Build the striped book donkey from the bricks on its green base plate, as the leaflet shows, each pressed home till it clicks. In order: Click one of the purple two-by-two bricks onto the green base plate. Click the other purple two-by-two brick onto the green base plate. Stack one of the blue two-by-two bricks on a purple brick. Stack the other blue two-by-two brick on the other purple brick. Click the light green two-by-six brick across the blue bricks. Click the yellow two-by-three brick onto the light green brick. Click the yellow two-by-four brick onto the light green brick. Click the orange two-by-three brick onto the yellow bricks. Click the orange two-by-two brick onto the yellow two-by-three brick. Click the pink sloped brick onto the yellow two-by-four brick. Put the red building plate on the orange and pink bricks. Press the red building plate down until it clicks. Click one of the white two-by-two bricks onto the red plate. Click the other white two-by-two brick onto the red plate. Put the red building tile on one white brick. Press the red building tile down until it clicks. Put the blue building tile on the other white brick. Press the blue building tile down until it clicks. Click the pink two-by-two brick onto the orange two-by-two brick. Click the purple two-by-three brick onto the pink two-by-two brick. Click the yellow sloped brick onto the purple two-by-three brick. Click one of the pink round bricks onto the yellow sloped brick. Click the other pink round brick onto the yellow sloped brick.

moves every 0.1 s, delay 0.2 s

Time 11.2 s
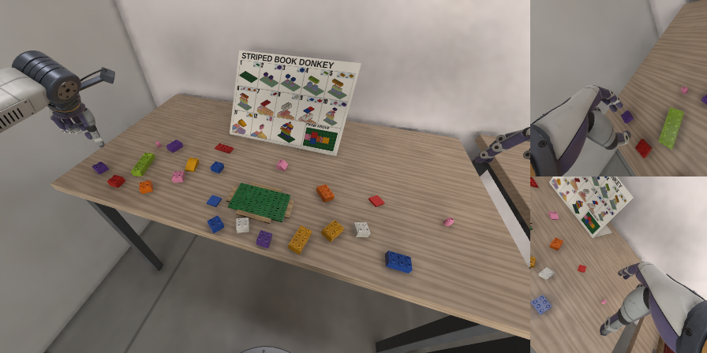C545 R604564313500600500497500600096t515488623i523606624m506606625r490540566l479539560e636569235 L368592378500600500578500437048t515485624i524422625m506422625r490460566l479461560e369548281 E498546

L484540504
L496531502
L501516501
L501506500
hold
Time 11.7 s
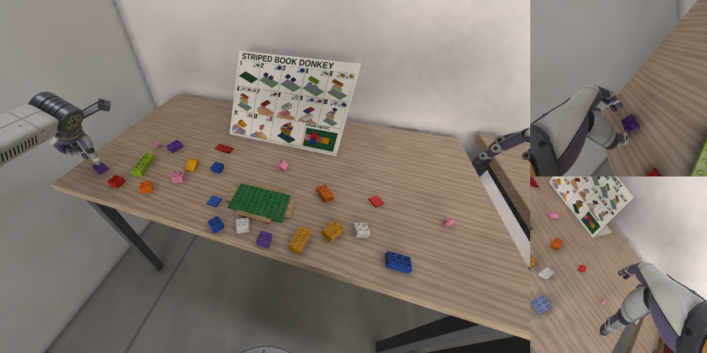C545 R604564313500600500497500600096t515488623i523606624m506606625r490540566l479539560e636569235 L360610380500600499581499442048t515485624i524422625m506422625r490460566l479461560e371554283 E498546

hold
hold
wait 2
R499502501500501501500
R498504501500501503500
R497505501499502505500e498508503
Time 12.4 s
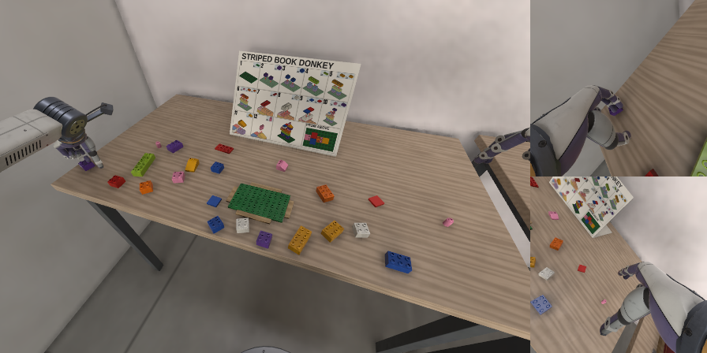C545 R604564314500600500498500600096t515488623i523606624m506606625r490540566l479539560e636569235 L360611380500600500581500442048t515485624i524422625m506422625r490460566l479461560e370554283 E498546

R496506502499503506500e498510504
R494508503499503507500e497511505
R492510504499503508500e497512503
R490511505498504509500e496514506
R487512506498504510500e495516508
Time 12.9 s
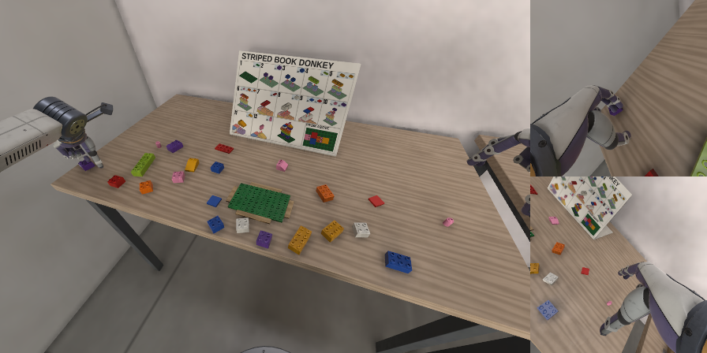C545 R600568315488599499502501600096t515488623i523606624m506606625r490540566l479539560e635574236 L360610380500600500581500442048t515485624i524422625m506422625r490460566l479461560e370554283 E498546

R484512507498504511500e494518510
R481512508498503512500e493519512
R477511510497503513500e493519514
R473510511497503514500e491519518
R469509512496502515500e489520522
